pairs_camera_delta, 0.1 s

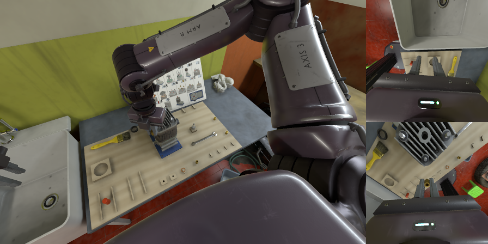R -117 37 528, 0 61 79, 99 13 -10, 12. L -517 171 427, 0 61 79, -36 -74 57, 30. Base. Head -28 52. Camera 1496, 0 -61 -79

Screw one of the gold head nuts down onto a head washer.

R: position x=+6 y=-40 z=+1 rotation rx=+0.0 ry=-1.9 rz=-2.6 grip=-12 | L: position x=+0 y=+0 z=+0 rotation rx=-0.1 ry=-0.1 rz=+0.1 | base forward=+0 left=+0 turn_left=+0.0
